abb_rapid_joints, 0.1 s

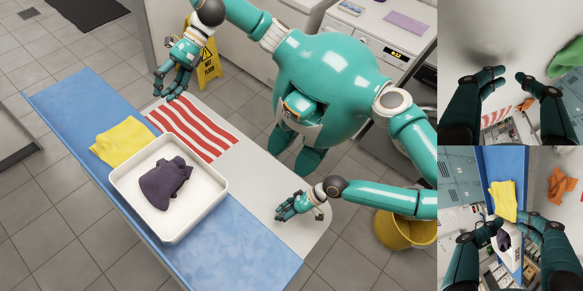R joints 134 78 -85 105 82 -74 -120, 572 -215 1280, 77 1 -64, -64 0 -77, 22, tips 0 -20 146, 12 19 147, -12 19 147. L joints 79 80 -86 132 -134 43 95, 438 179 861, 45 -33 -83, 89 17 41, 16, tips 0 17 146, 12 -16 147, -12 -15 147. Torso joints 461. Base. Camera 845 239 1809, -41 -37 -83, -70 72 2
T_ROB_R: MoveAbsJ [134.4,77.9,-84.9,105.3,82.3,-74.4,-120.3], vmax, fine, tool0;
T_ROB_R: g_MoveTo 22.2;
T_ROB_R: Set_thumb [0.0,-20.0,145.7];
T_ROB_R: Set_index [11.5,19.4,146.8];
T_ROB_R: Set_middle [-11.5,19.2,146.7];
T_ROB_L: MoveAbsJ [78.7,80.0,-86.3,131.9,-134.1,43.2,94.8], vmax, fine, tool0;
T_ROB_L: g_MoveTo 15.6;
T_ROB_L: Set_thumb [0.0,17.2,145.6];
T_ROB_L: Set_index [11.5,-15.7,146.6];
T_ROB_L: Set_middle [-11.5,-15.4,146.6];
Set_torso [460.7];
Set_base [0.0,0.0,0.0];

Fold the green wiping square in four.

T_ROB_R: MoveAbsJ [134.0,79.1,-84.8,107.4,81.1,-73.2,-120.8], vmax, fine, tool0;
T_ROB_R: g_MoveTo 32.2;
T_ROB_R: Set_thumb [0.0,-26.0,145.7];
T_ROB_R: Set_index [11.5,25.4,146.8];
T_ROB_R: Set_middle [-11.5,25.2,146.7];
T_ROB_L: MoveAbsJ [80.2,80.1,-87.1,131.4,-131.7,43.2,91.7], vmax, fine, tool0;
T_ROB_L: g_MoveTo 27.1;
T_ROB_L: Set_thumb [0.0,24.2,145.6];
T_ROB_L: Set_index [11.5,-22.7,146.6];
T_ROB_L: Set_middle [-11.5,-23.4,146.6];
Set_base [0.2,-0.1,0.0];
